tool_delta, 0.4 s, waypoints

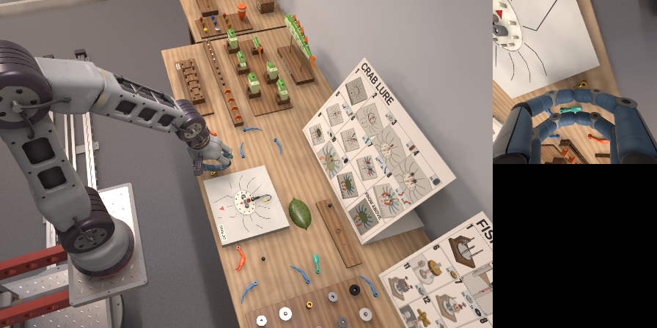R -82 897 633, 23 96 17, -97 21 13, 0, tips 18 -7 130, 18 6 130, -18 6 130, -18 -6 131. Camera 929, 1 82 58, 100 -1 0

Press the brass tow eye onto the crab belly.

R501502511499499500500t500501499i500498498m500498498r500502498
